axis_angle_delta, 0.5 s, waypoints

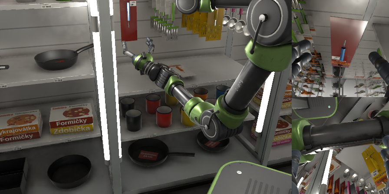R 264 -215 1059, 0 0 -100, 100 0 0, 126, tips 0 -75 146, 12 74 147, -12 74 147. L 676 -144 775, 63 -62 46, 70 72 1, 93, tips 0 56 146, 12 -54 147, -12 -55 147. Camera 49 881 1108, 44 -78 -45, -87 -49 -1

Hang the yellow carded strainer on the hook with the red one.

right position: 0.0 0.0 0.0; rotation: -0.64 -0.76 0.07 0.1
left position: -15.1 7.0 -3.4; rotation: 0.64 0.73 0.24 31.9; gripper: 9.4; thumb: 0.0 0.0 0.0; index: 0.0 0.0 0.0; middle: 0.0 0.0 0.0
